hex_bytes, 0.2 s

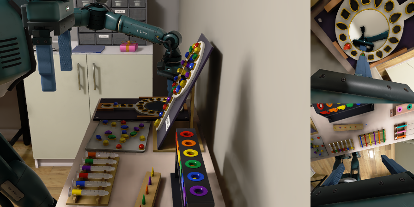R -164 168 589, 0 100 0, 1 0 -100, 110. L 66 450 1284, 1 100 0, -73 1 69, 0. Base. Camera 1290, 0 35 94, 100 -1 0

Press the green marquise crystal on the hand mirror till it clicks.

80080080080080080000080081C85A800800800FFF800800800
